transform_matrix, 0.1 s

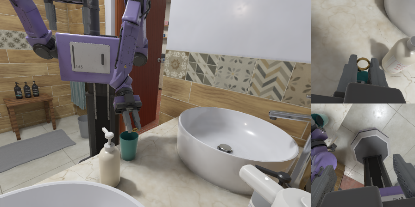R 422 33 448, 0 0 -100, 0 -100 0, 94. L 509 256 141, 73 32 -60, 39 -92 -2, 21. Camera 1003 278 413, -94 9 -34, 6 99 8
right matrix: 1.000 0.001 -0.001 0.422 0.001 -1.000 0.000 0.033 -0.001 0.000 -1.000 0.448; gripper: 0.094
left matrix: 0.560 0.394 0.729 0.509 0.224 -0.919 0.324 0.256 0.797 -0.018 -0.603 0.141; gripper: 0.021

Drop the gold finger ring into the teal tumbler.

right matrix: 1.000 0.001 0.000 0.423 0.001 -1.000 0.000 0.033 0.000 0.000 -1.000 0.448
left matrix: 0.460 0.421 0.781 0.484 0.208 -0.907 0.366 0.238 0.863 -0.006 -0.505 0.128; gripper: 0.012
